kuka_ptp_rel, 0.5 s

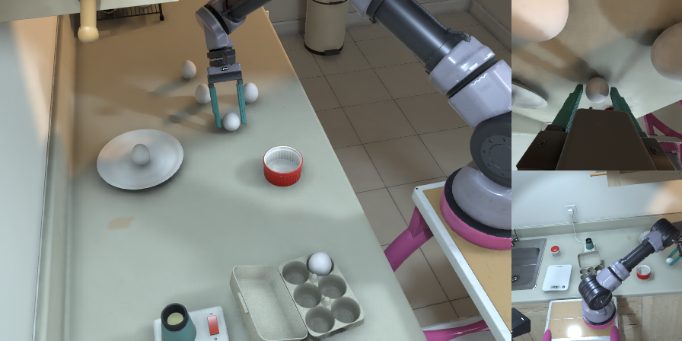R joints 62 63 12 68 -18 93 4, 634 -553 25, 0 57 -82, -100 0 0, 53. Camera 786 404 847, -15 -68 -72, -97 23 -1

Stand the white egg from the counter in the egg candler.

PTP_REL {A1 -0.05, A2 0.10, A3 -0.04, A4 -0.13, A5 -0.08, A6 0.24, A7 -0.04}
GRIP(46.6)
